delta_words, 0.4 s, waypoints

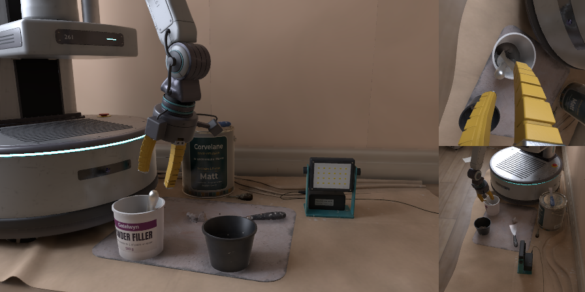R -123 215 716, -27 94 22, -44 -32 84, 57. Camera 402, 0 21 98, 100 1 0

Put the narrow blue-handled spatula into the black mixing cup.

R right 21 up 42 away 80 tipaway 2 ccw 27 tipright 6 close 1
